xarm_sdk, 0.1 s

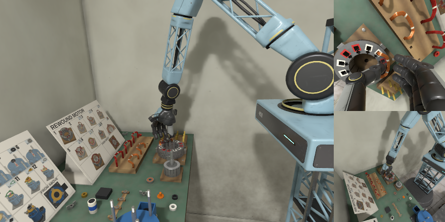R 565 -313 849, 16 -20 -97, 63 -73 25, 20, tips 0 -22 176, 30 20 178, 0 21 178, -30 20 178. Base. Camera 438 640 1292, 10 -95 -30, -99 -10 -4
arm.set_servo_cartesian([565.4, -312.7, 849.3, 165.4, 0.5, 40.8])
arm.set_gripper_position(110)
arm.move_thumb(0.0, -22.3, 175.8)
arm.move_index(30.3, 20.5, 178.2)
arm.move_middle(0.0, 20.7, 178.2)
arm.move_ring(-30.3, 19.9, 177.6)
base.move(0.0, 0.0, 0.0)

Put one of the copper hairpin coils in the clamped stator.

arm.set_servo_cartesian([565.7, -312.3, 852.4, 165.4, 0.5, 40.8])
arm.set_gripper_position(122)
arm.move_thumb(0.0, -23.9, 176.3)
arm.move_index(30.3, 20.2, 178.4)
arm.move_middle(0.0, 20.5, 178.8)
arm.move_ring(-30.3, 20.0, 177.5)
base.move(0.1, 0.0, 0.0)
